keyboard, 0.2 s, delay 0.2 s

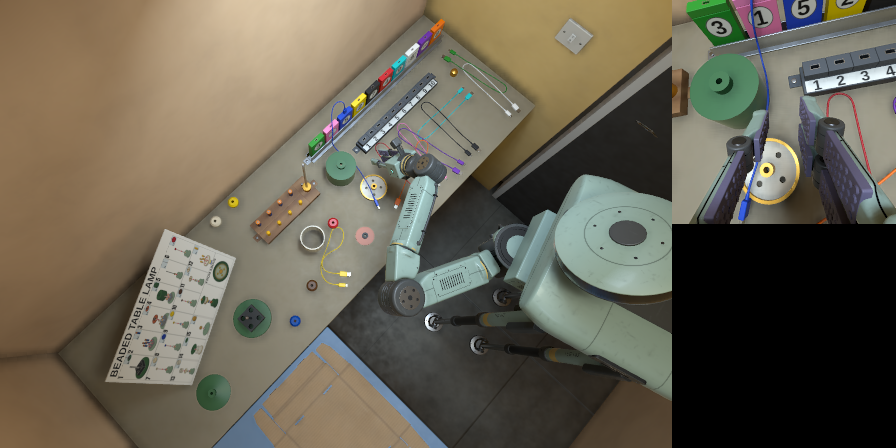R 160 1303 523, -47 77 43, 79 14 60, 27. Base. Camera 1440, 1 97 23, 100 -1 0

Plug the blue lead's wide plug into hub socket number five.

> d3 f10 s29 k6 e1 l5
